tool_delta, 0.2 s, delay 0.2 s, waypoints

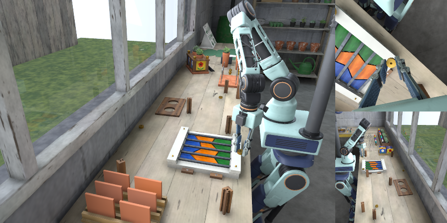R 303 586 876, -1 100 2, 66 2 -75, 25. Base. Camera 708, 0 43 90, 100 -1 0

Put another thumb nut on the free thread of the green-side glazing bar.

R500501532500499500492 B500500500
